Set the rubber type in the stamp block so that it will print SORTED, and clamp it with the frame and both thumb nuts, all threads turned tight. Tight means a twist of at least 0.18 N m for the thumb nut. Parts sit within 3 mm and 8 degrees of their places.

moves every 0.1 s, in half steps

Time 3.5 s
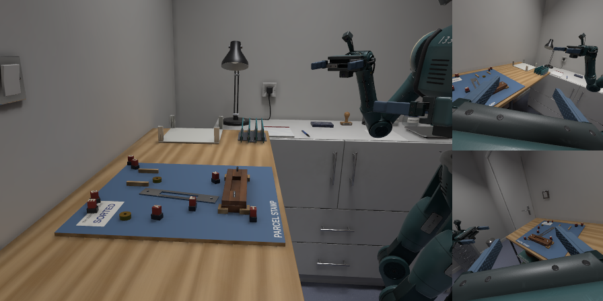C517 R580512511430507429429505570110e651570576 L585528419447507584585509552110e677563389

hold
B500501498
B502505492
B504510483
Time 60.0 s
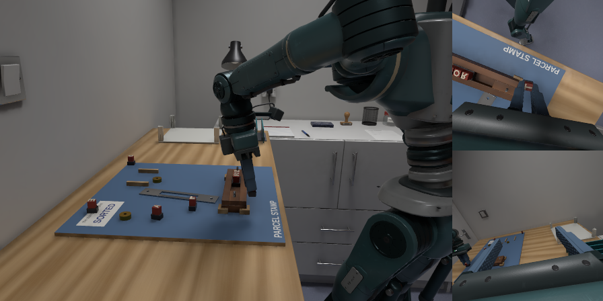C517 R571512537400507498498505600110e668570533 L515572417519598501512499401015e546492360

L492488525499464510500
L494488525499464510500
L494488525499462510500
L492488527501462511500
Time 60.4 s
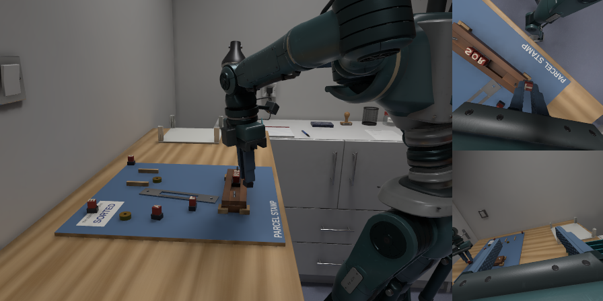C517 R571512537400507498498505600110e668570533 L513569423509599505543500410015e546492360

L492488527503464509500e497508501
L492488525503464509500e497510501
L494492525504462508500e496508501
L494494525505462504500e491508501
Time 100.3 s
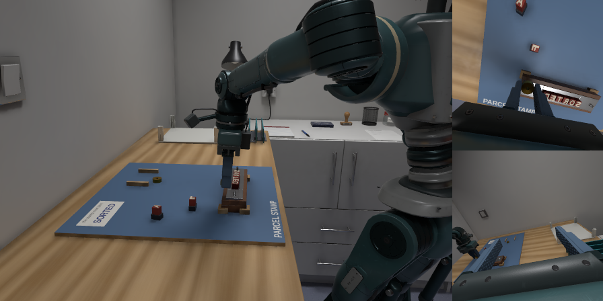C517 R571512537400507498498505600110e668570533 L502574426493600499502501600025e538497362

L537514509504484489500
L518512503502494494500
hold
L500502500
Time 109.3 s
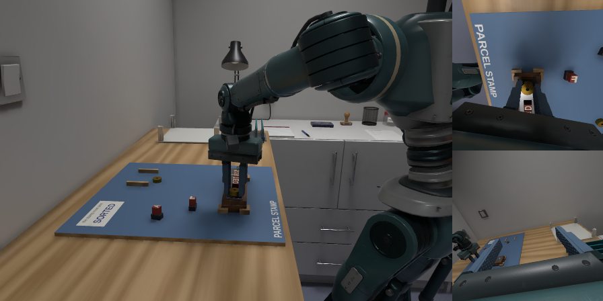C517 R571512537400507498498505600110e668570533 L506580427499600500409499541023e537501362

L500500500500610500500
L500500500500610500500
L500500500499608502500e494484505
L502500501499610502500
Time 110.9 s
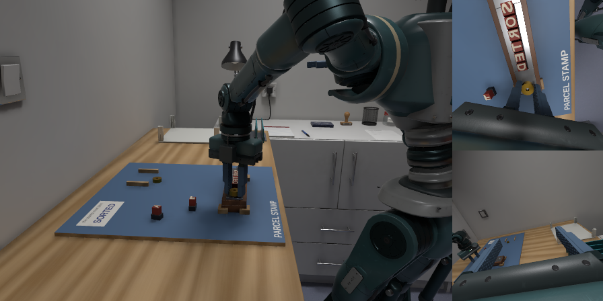C517 R571512537400507498498505600110e668570533 L507580427500600501587501451023e533489366

L498500499499608502500
L498500499499610502500
L500500500500610500500e496490505
L500500500500610500500
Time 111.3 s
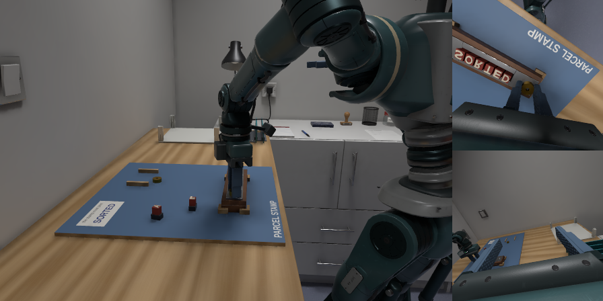C517 R571512537400507498498505600110e668570533 L507580427499600501512501401023e532486367

L500500500500608500500
L500500500500608500500e497492503
L500500500499608502500
L499500502499610502500
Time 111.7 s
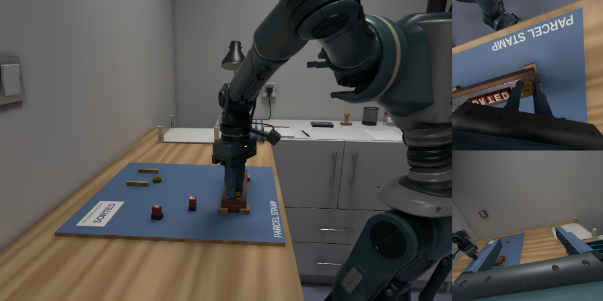C517 R571512537400507498498505600110e668570533 L507580427499600501435500424023e531484368

L499500502500586500500e497494503
L499500502500540500500
L499500502500510500500
hold
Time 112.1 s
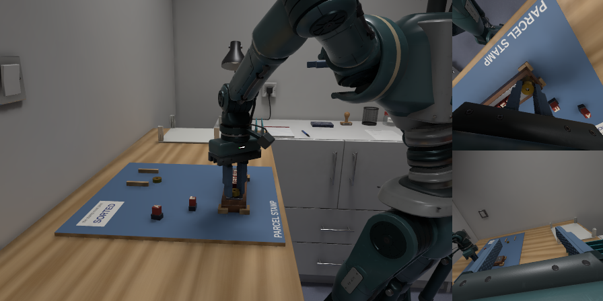C517 R571512537400507498498505600110e668570533 L506580427499600500416500446023e531483369

hold
L499500502500498500509
hold
hold
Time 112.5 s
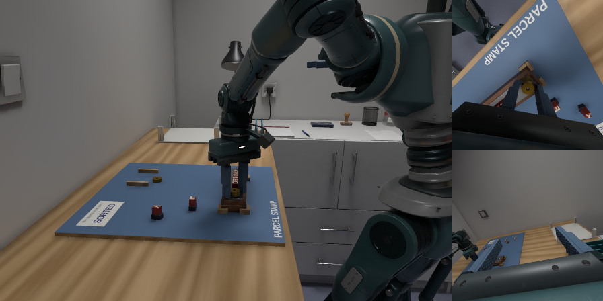C517 R571512537400507498498505600110e668570533 L506580427499600500416500445032e530483369

L500500500500500500500
L501500498500476500500
L500500500500430500500
L500500500500400500500e504512493
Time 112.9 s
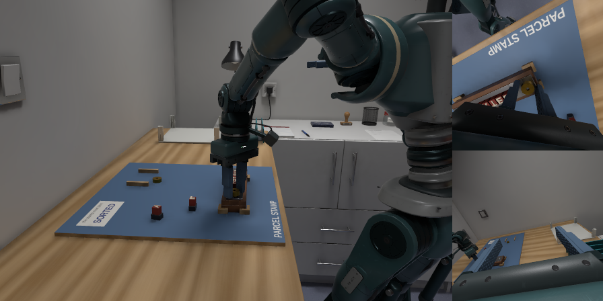C517 R571512537400507498498505600110e668570533 L506580427499600500440500420032e530483369

L500500500500392500500
L501500498500392500500e506512494
L502500501500390500500
L502500501500390500500e504512495
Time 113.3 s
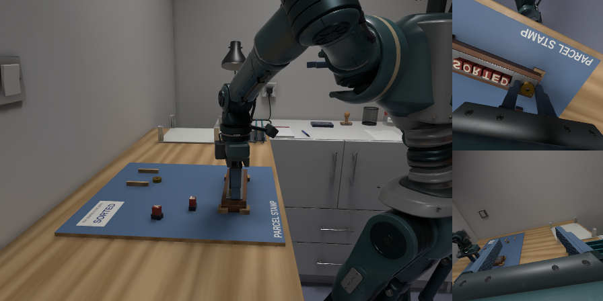C517 R571512537400507498498505600110e668570533 L507580427499600500519500402032e532486367

L500500500500390500500
L498500499502390501500e506512494
L500500500502392501500
L500500500500392500500e507512492
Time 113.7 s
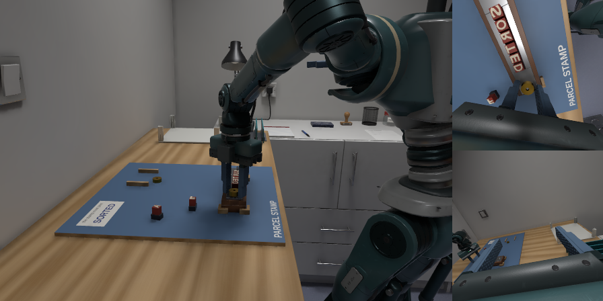C517 R571512537400507498498505600110e668570533 L506580427499600501580501440032e533489366

L500500500501392498500
L500500500501390498500e503514497
L501500498500390500500
L500500500500390500500e506514494
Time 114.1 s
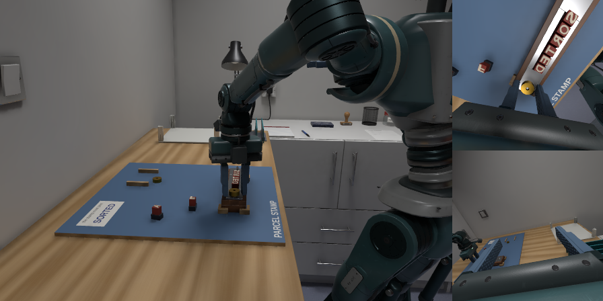C517 R571512537400507498498505600110e668570533 L506580427499600500596501529032e534491365

L500500500500390500500
L500500500500390500500e506514494
L500500500500390500500
L500500500500390500500e506516494
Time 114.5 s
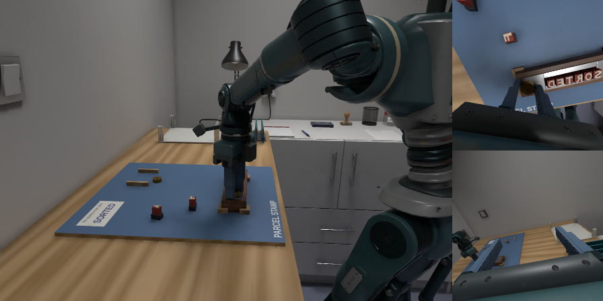C517 R571512537400507498498505600110e668570533 L506580427499600500542500591032e535494364

L500500500500392500500
L500500500500392500500e506518495
L500500500501390498500
L500500500500390500500
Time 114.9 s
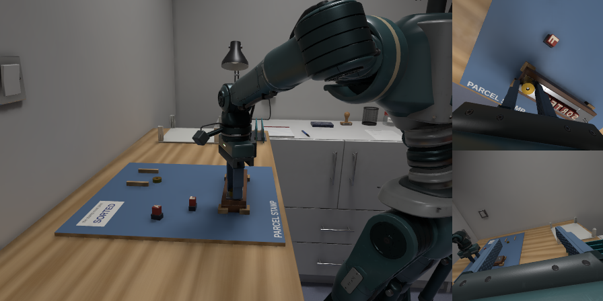C517 R571512537400507498498505600110e668570533 L506580427499600501471499596032e536498363

L500500500500390500500e506514495
L500500500500392500500
L500500500501390498500e505522497
L502500501501416498500
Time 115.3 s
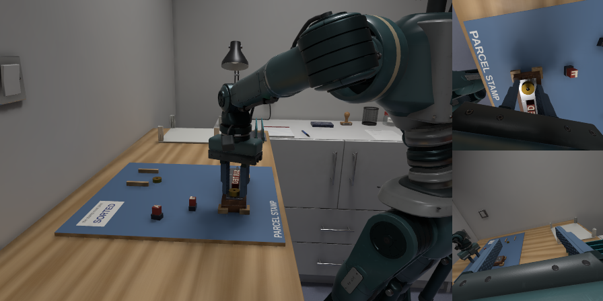C517 R571512537400507498498505600110e668570533 L506580427499600501406499535032e537501362

L500500500500460500500
hold
hold
L500500500500500500488
hold
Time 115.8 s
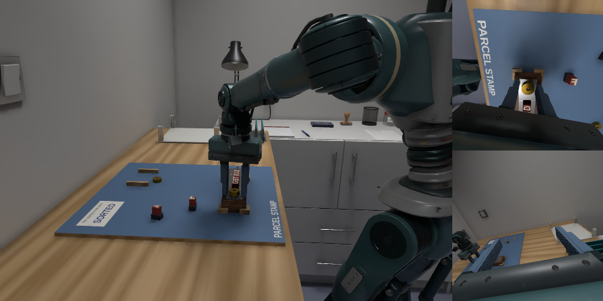C517 R571512537400507498498505600110e668570533 L506580427499600500403499525031e537502362

hold
hold
L500500500500526500500
L500500500500570500500e494490505
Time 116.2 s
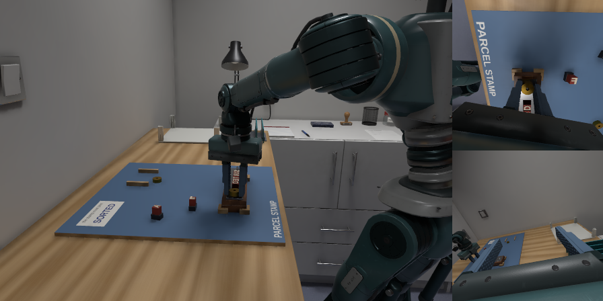C517 R571512537400507498498505600110e668570533 L506580427499600501405499533024e537501362

L500500500500600500500
L500500500500608500500e495484503
L500500500499610502500
L500500500499608502500e497488501
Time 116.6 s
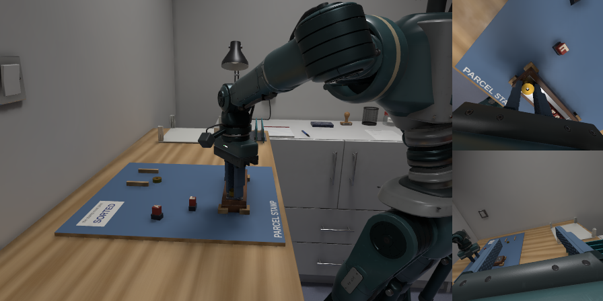C517 R571512537400507498498505600110e668570533 L506580427499600500457499590023e536498363

L500500500500610500500
L500500500500610500500
L500500500500608500500e494490506
L500500500500610500500
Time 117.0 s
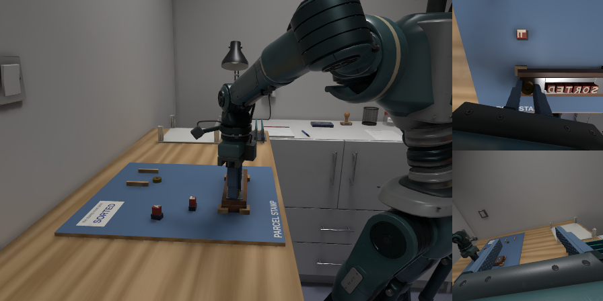C517 R571512537400507498498505600110e668570533 L506580427499600501528500596023e535495364

L500500500500610500500
L500500500499610502500e497488503
L500500500499610502500
L500500500500610500500
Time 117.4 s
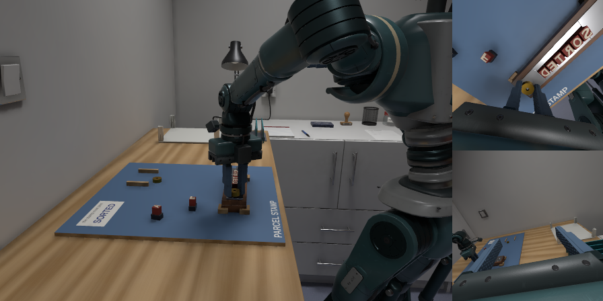C517 R571512537400507498498505600110e668570533 L506580427499600500590501543023e534492365

L500500500500610500500e497488503
L500500500500612500500
L500500500500608500500e497490503
L500500500500608500500
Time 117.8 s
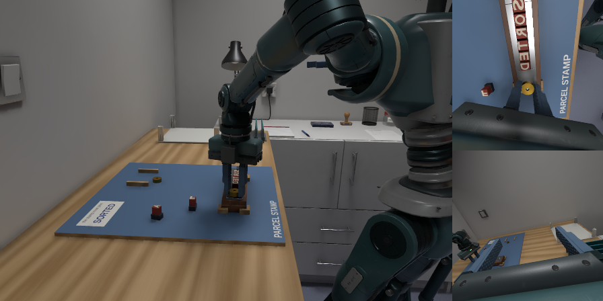C517 R571512537400507498498505600110e668570533 L507580427499600501588501453023e533489366

L500500500499610502500
L500500500499610502500e496492505
L500500500500610500500
L500500500500608500500
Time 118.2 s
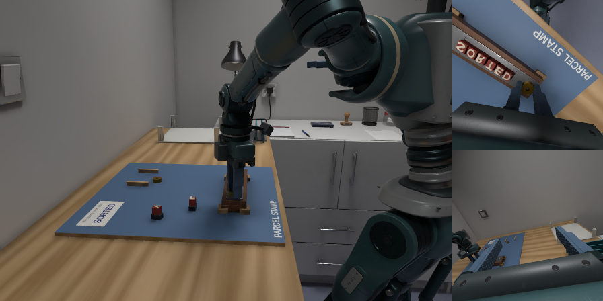C517 R571512537400507498498505600110e668570533 L507580427499600501523501403023e532486367

L500500500500608500500e496492505
L499500502500610500500
L499500502499612502500
L499500502499610502500e494492506
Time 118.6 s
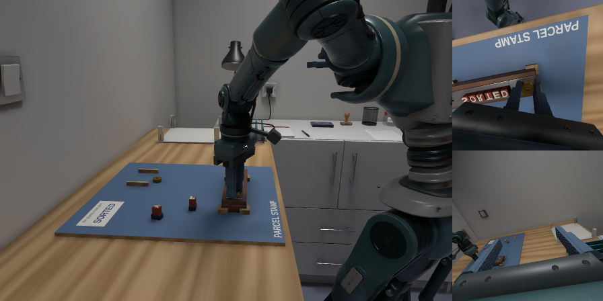C517 R571512537400507498498505600110e668570533 L507580427499600501443500418023e531484369

L499500502500584500500
L499500502500540500500
L499500502500510500500
hold
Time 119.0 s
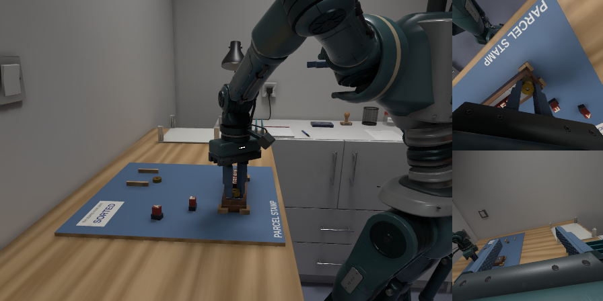C517 R571512537400507498498505600110e668570533 L507580427499600500416500446023e530483369

hold
L499500502500498500509
hold
hold
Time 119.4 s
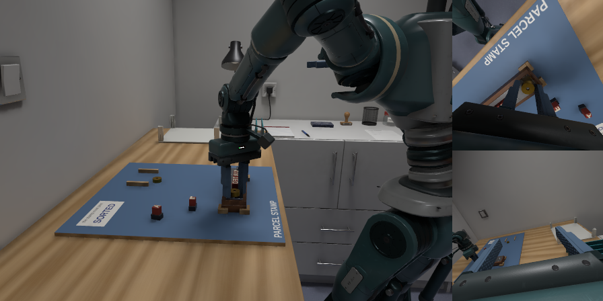C517 R571512537400507498498505600110e668570533 L506580427499600500416500445032e530483369

hold
L501500498500476500500
L501500498500430500500e506508495
L500500500500400500500
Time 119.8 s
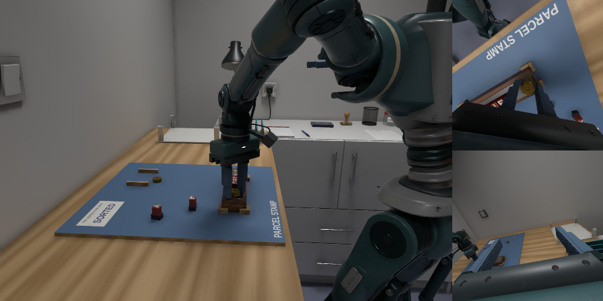C517 R571512537400507498498505600110e668570533 L506580427499600500432500427032e530484369

L500500500500392500500e504512493
L500500500500392500500
L500500500500392500500e504512493
L500500500500390500500
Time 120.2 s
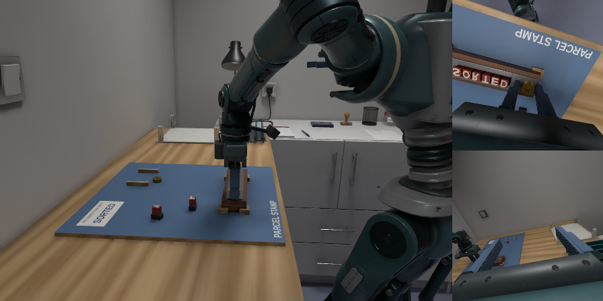C517 R571512537400507498498505600110e668570533 L506580427499600500508500400032e531486368

L500500500500388500500e504512495
L500500500502392501500
L500500500502392501500e509514492
L501500498500392500500
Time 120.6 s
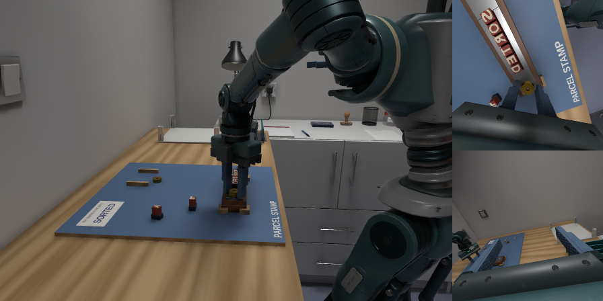C517 R571512537400507498498505600110e668570533 L506580427499600501580501440032e532489366

L501500498501390498500e506516495
L500500500501388498500
L500500500500390500500e503512497
L500500500500390500500
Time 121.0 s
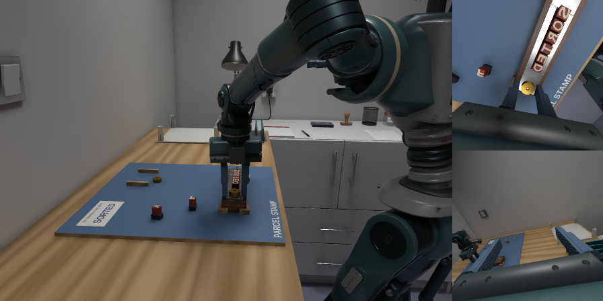C517 R571512537400507498498505600110e668570533 L506580427499600500598500520032e533491365

L500500500500392500500e506516494
L500500500500392500500
L500500500500390500500e506512494
L500500500500390500500
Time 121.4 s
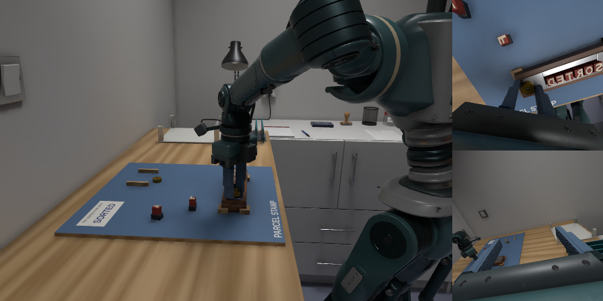C517 R571512537400507498498505600110e668570533 L507580427499600501551500586032e535494364

L500500500500392500500e506518495
L500500500500390500500
L500500500500390500500e506518495
L500500500500390500500
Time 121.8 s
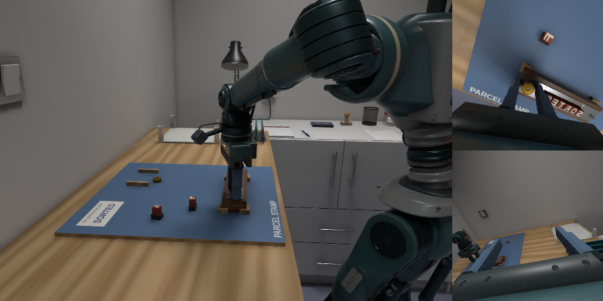C517 R571512537400507498498505600110e668570533 L506580427499600500471499596032e536498363

L500500500500390500500e506516495
L502500501501392498500
L500500500501392498500e506516495
L500500500500414500500
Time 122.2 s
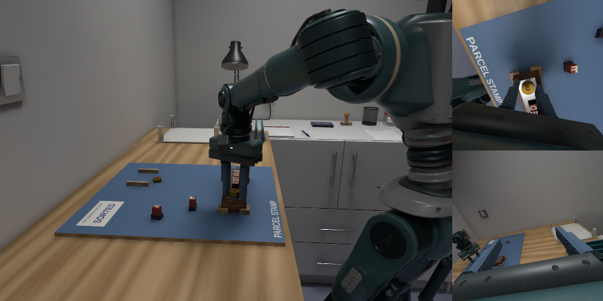C517 R571512537400507498498505600110e668570533 L507580427499600500409499542032e537501362

L500500500500460500500
hold
hold
L500500500500500500488
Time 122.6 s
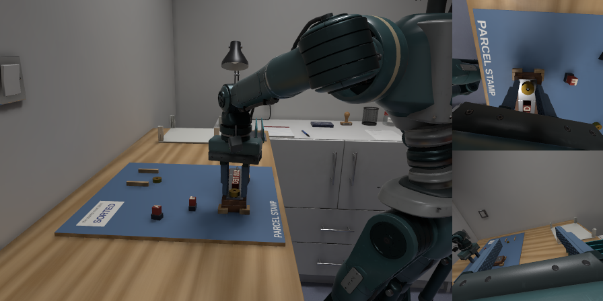C517 R571512537400507498498505600110e668570534 L507580427499600500403499525032e537502362

hold
hold
hold
L500500500500526500500
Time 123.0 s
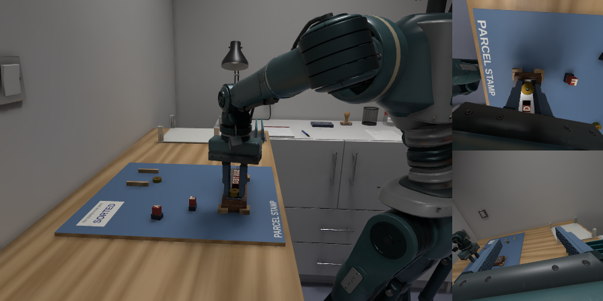C517 R571512537400507498498505600110e668570534 L506580427499600500403499525024e537502362

L500500500500570500500e494492505
L500500500500600500500
L500500500500608500500e495486503
L500500500499610502500
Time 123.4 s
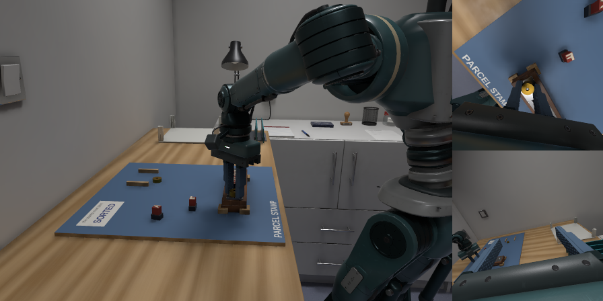C517 R571512537400507498498505600110e668570533 L506580427500600500432499573023e536499363

L500500500499608502500e494484505
L500500500500610500500
L500500500500610500500e497490503
L500500500500608500500
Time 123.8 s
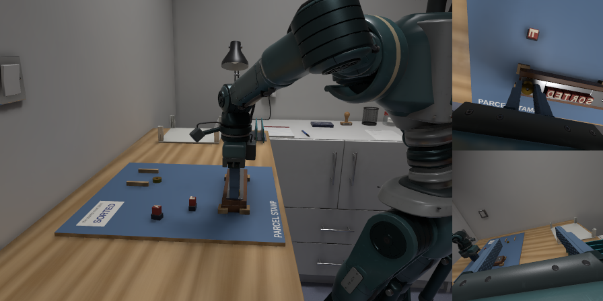C517 R571512537400507498498505600110e668570533 L506580427499600500519500598023e535496364

L500500500500608500500
L500500500500610500500e494486505
L500500500500610500500
L500500500499610502500e497490503
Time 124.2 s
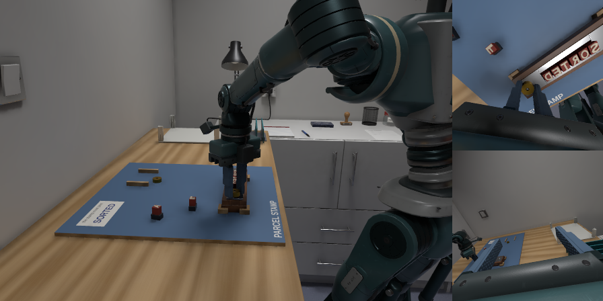C517 R571512537400507498498505600110e668570533 L507580427500600500579500561023e534492365

L500500500499610502500
L500500500500610500500
L500500500500610500500e496488505
L500500500500610500500
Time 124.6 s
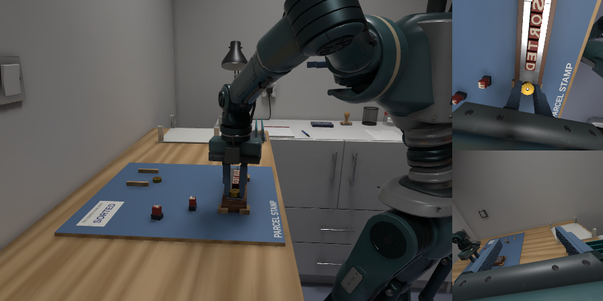C517 R571512537400507498498505600110e668570533 L507581427499600500596501471023e533490366

L498500499500610500500e497490503
L498500499500610500500
L498500499499610502500
L500500500499610502500e496490505
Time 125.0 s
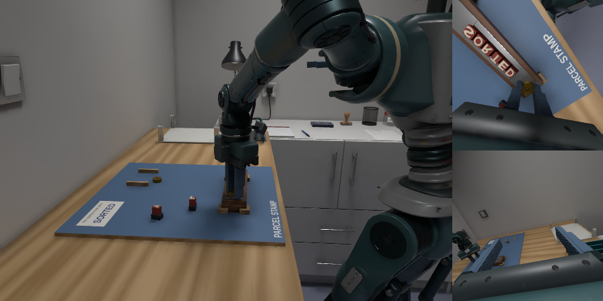C517 R571512537400507498498505600110e668570533 L507581427499600500543501410023e532487367

L500500500500610500500
L500500500500610500500
L500500500500608500500e496492505
L499500502500608500500
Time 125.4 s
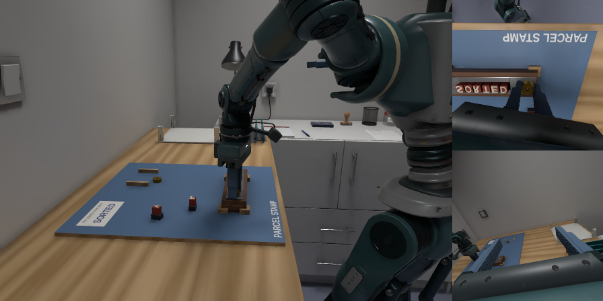C517 R571512537400507498498505600110e668570533 L507581427499600501462500408023e531484368

L499500502499610502500
L499500502499586502500e497494503
L499500502500540500500
hold
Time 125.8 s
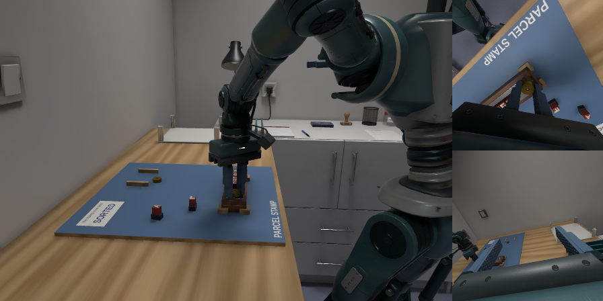C517 R571512537400507498498505600110e668570533 L507581427499600500416500445023e530483369

hold
L499500502500500500509
hold
hold
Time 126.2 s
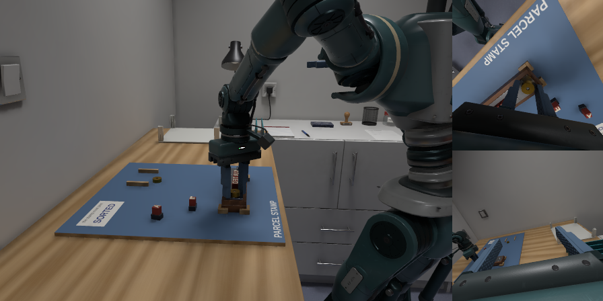C517 R571512537400507498498505600110e668570533 L506581427499600500416499446032e530483369

hold
L501500498500492500500
L501500498500454500500
L500500500500414500500e504510495
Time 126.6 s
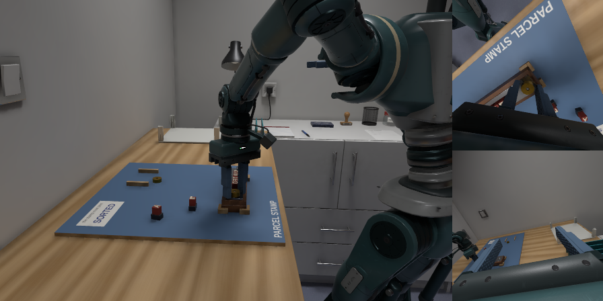C517 R571512537400507498498505600110e668570533 L507581427499600500425500433032e530483369

L500500500500396500500
L500500500500394500500e504512493
L500500500500392500500
L500500500502392501500e506512495
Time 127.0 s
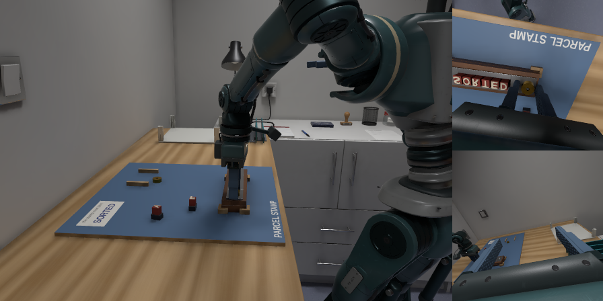C517 R571512537400507498498505600110e668570533 L506581427499600500496500400032e531486368

L500502500501392498500
L500500500501394498500e504512493
L500500500500392500500
L500500500500394500500e506512494
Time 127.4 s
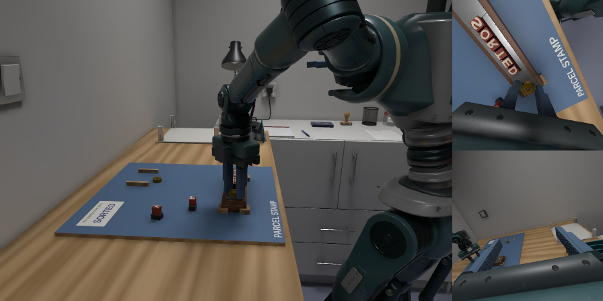C517 R571512537400507498498505600110e668570533 L506581427500600500563501422032e532488367

L501500498500392500500
L500500500500394500500e506514494
L500500500500394500500
L500500500500394500500e507514492
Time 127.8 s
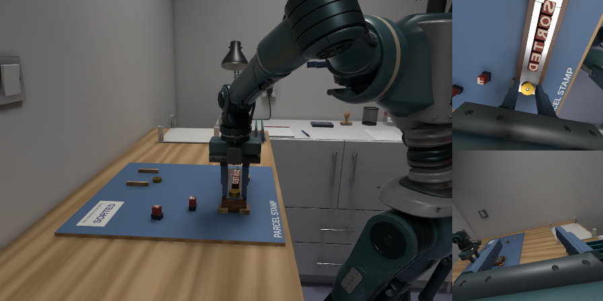C517 R571512537400507498498505600110e668570534 L506581427499600500600501503032e533491365

L500500500500392500500
L500500500500392500500e503514497
L500500500500394500500
L500500500500394500500e506514494
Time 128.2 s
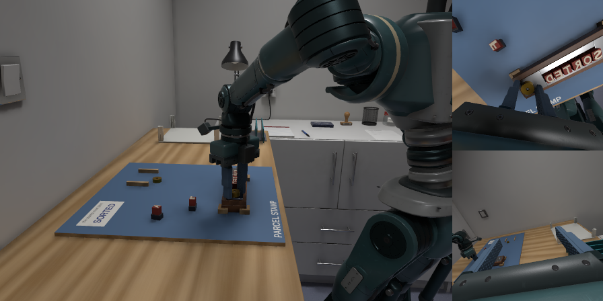C517 R571512537400507498498505600110e668570533 L506581427499600500573500568032e534493364

L500500500500394500500
L500500500500394500500e506514495
L500500500500392500500
L500500500500392500500e506516495
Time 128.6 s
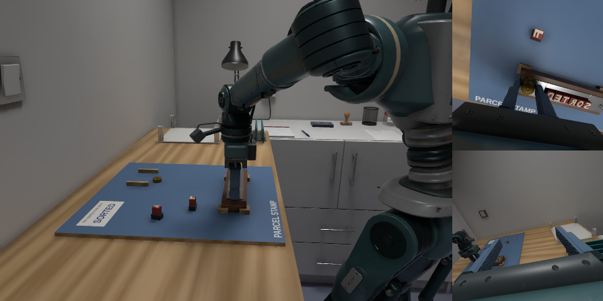C517 R571512537400507498498505600110e668570533 L506581427499600500490500599032e535497363

L500500500500394500500
L500500500500394500500e506518495
L500500500501394498500
L500500500500400500500e506516495
